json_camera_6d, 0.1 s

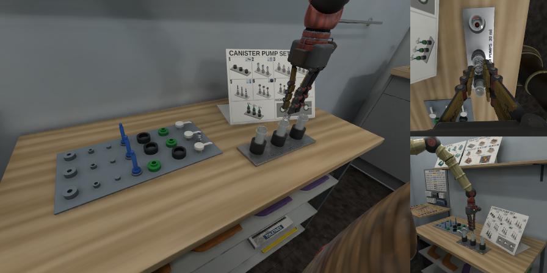R 270 -99 581, -6 81 58, 49 53 -70, 19. Base. Camera 397, 6 -82 -57
{"arm": {"position": [0.270, -0.099, 0.581], "rotation": [0.870, -0.244, 0.429, 0.490, 0.526, -0.695], "gripper": 0.019}, "base": [0.000, 0.000, 0.000]}

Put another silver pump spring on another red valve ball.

{"arm": {"position": [0.269, -0.086, 0.590], "rotation": [0.870, -0.244, 0.429, 0.490, 0.527, -0.694], "gripper": 0.017}, "base": [0.000, 0.000, 0.000]}
